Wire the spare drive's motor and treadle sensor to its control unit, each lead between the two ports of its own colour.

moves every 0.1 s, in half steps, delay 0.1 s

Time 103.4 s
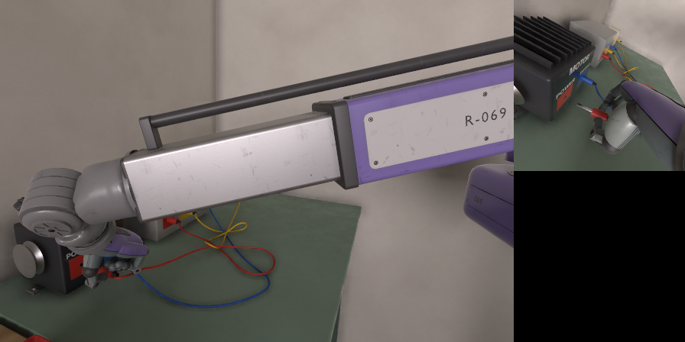C513 R438577367475596511540500592000t517535604i519559604m507533570r492528565l483531557e467524336

R482500512
R486498509
R489496506
R493498504
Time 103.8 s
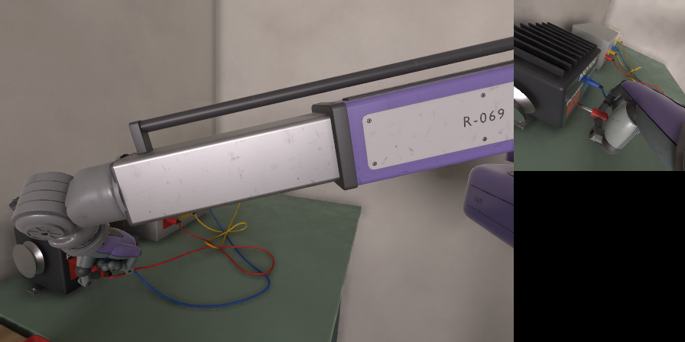C513 R434578369473595513542500591000t517535604i519559604m507533570r492528565l483531557e464525337

R495498505
R495498505
R495498505
R497498503
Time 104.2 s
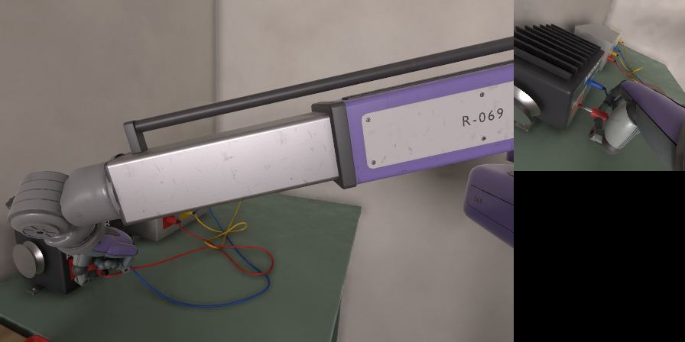C513 R432578370473595513542500591000t517535604i519559604m507533570r492528565l483531557e462525338

hold
hold
hold
R495498503t504523484i506478481m500500501r500501498
R489498506t505527479i507475476
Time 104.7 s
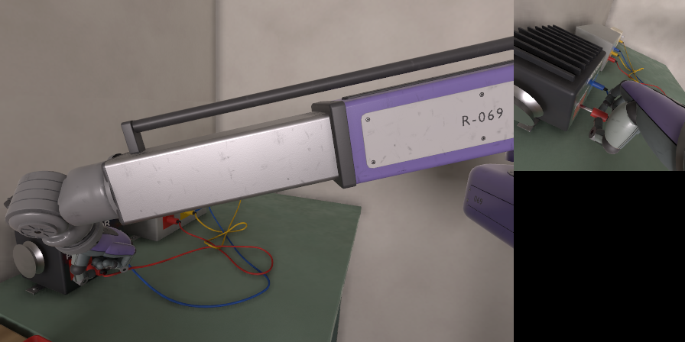C513 R432578370472595513542500591000t517535604i519559604m507533570r492528565l483531557e462525338

R485498507500504500500i507474476m500499500
R485498505500510500500t504527479m500500499
R483498506500512500500
R483498508500514500500
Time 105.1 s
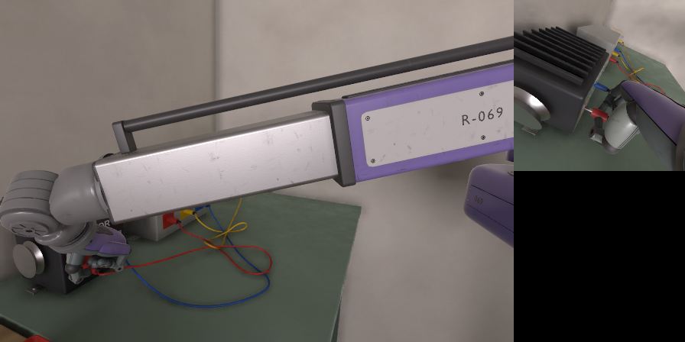C513 R429578371473595514544500590000t517535604i519558604m507532570r492529564l483531557e458525338

R483498508500514500500
R483500506498512500500
R483500506498510500500
R485500505500508500500
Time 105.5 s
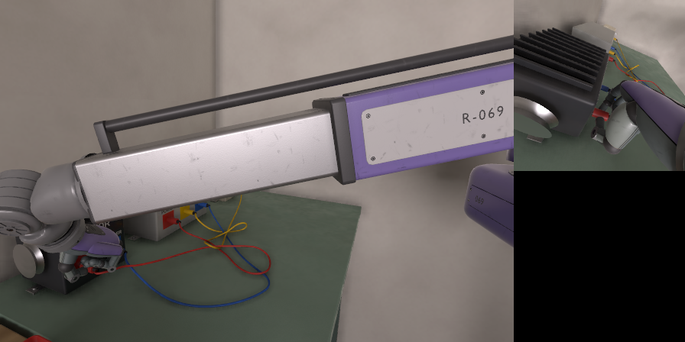C513 R427578372474595516553500585000t515537603i519560604m507533570r492529564l483531557e452525339

R485500505500506500500t507525481i507473475
R485500507
R485500507500496500500
R486500509500488500500
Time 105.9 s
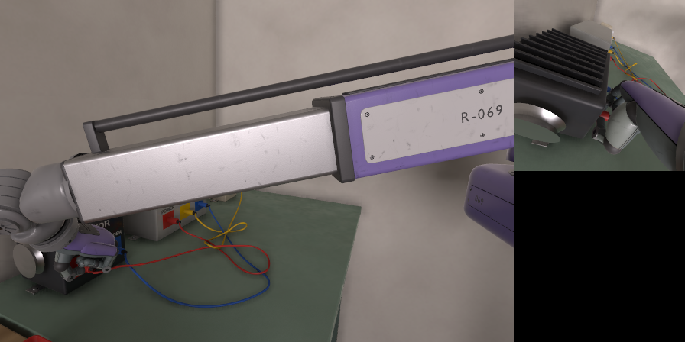C513 R425578372475595517556500583000t514537603i519560604m507533570r492529564l483531557e449526339

R486500509
hold
hold
R493498506500492498500
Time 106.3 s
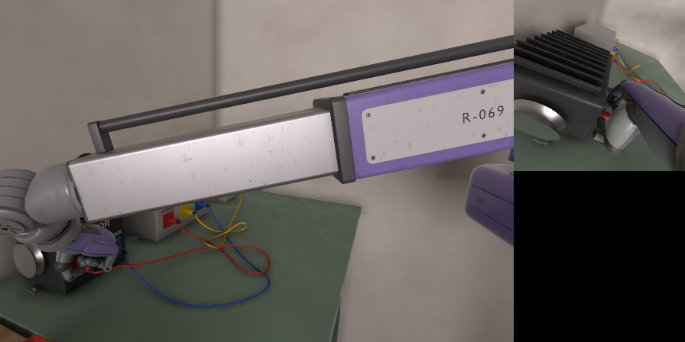C513 R425578372474595516552500585000t514537603i519560604m507533570r492529564l483531557e451526339

R499498504500488498500
R505498503498488498500
R509498502498490500500
hold
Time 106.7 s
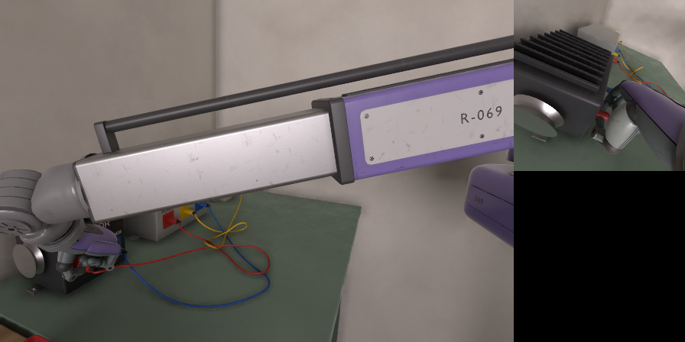C513 R426578372473595515547500588000t516537603i519560604m507533570r492529564l483531557e453525339

hold
R504496501
Rt504525480i507473476
hold
R501496504500500500500
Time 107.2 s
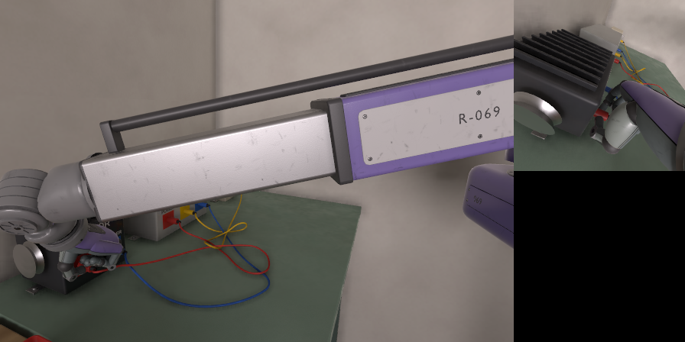C513 R426578372473595514545500589000t517537603i519560604m507533570r492529564l483531557e455525339

R497498505t503521486i505478483
R497498505t501507496i502491496r500500499l500499500
Rt501500500i500501500r500500499l500500499
R499498504t501499500r499500500l501500500
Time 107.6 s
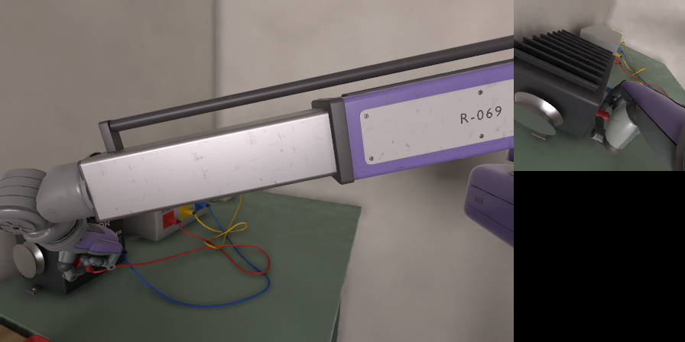C513 R426578372473595514545500589000t516536604i519561605m507533570r492529564l483531556e454525340

Rr500500501l500501500
Rt501498500i500500499r500500501l500500501
Rt501496501i500502500r501500500
Rt501494501i499504500m500500505r500500503l500499504
Rt501494501m500501510r500499505l500500508
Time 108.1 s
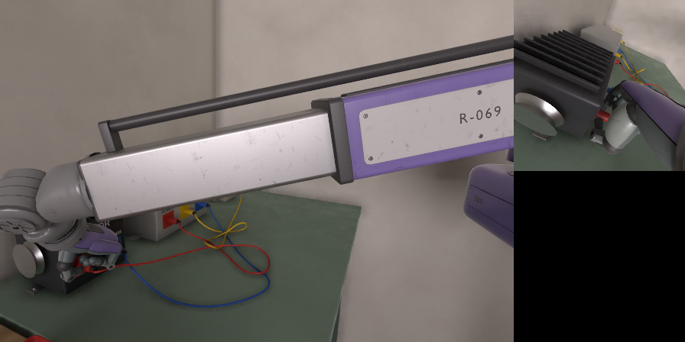C513 R425578373473595514545500589000t517533604i518564604m507533570r493529565l483531557e454525340

Rt501497499i500502500m499501511r499501509l500500506
R502496502i500501500l500501508
R504488501t500497499i500503500m500501505r499502505
R508480498i499503501m500501503r499502504l500501506
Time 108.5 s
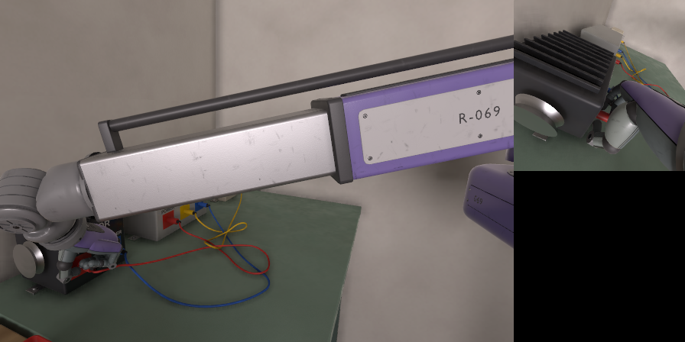C513 R425578373473595514545500589006t518529604i518567605m506533581r492530574l483531565e454525340

R508470498m500501503l500501502
R510460500500498500500m500501503r500501502l500501502
R528442498500494500500m500501503r500500501l500501502
R553430497500488498500m500501502
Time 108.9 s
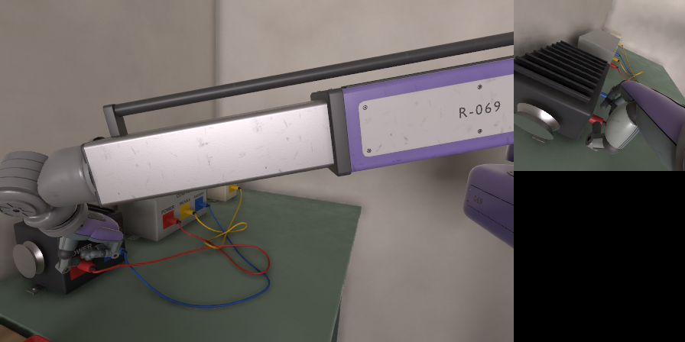C513 R427571372473595513544500590011t517526604i517570606m507534584r491531578l482532568e455520340

R580430503499476496500m500501502
R597438512499466496500m500501501l500500501
R605446522499462496500l500500501
R600450528499464496500
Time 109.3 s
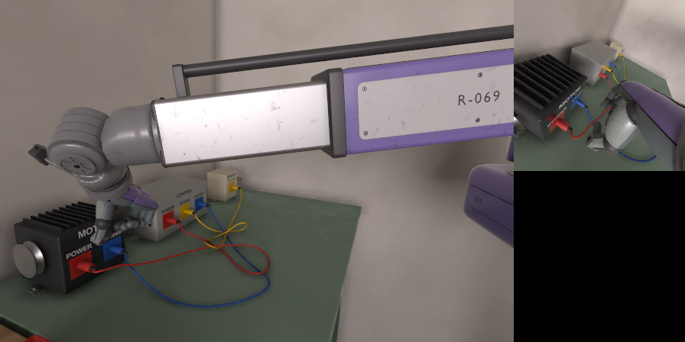C513 R443558373473596508527500596012t517526604i517570606m507535586r491531579l482532570e474508341

R581460526499474496500
R555472519500486498500
R527486511
hold
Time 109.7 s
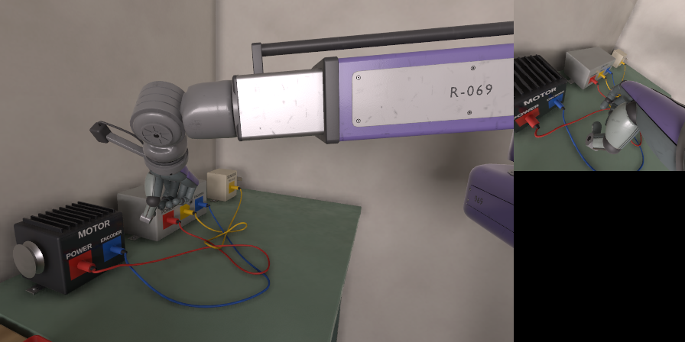C513 R458550377474597503510500599012t517526604i517570606m507536586r491531579l482532570e496501347

R502500502
hold
hold
hold
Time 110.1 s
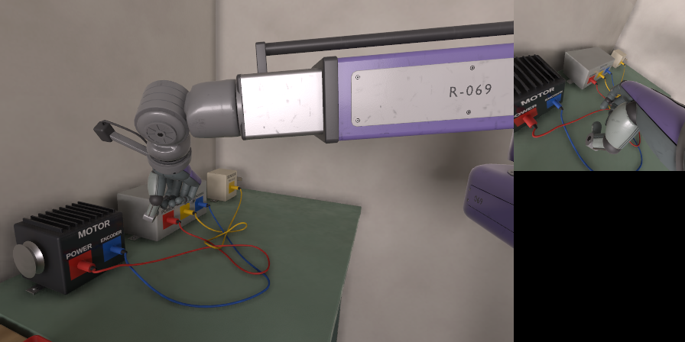C513 R459550377474597503511500599012t517526604i517570606m507536586r491531579l482532570e497500347

hold
hold
hold
hold
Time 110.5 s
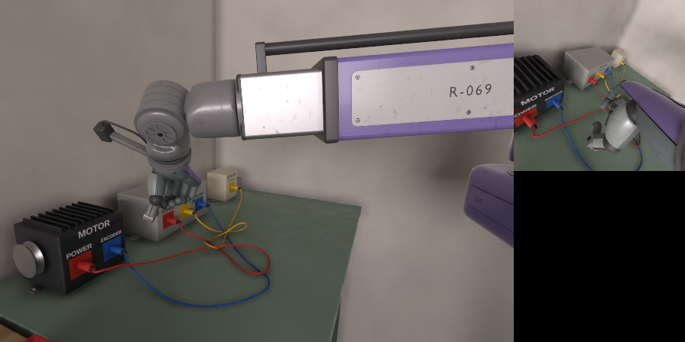C513 R459550377474597503511500599012t517526604i517570606m507536586r491531579l482532570e497500347

done
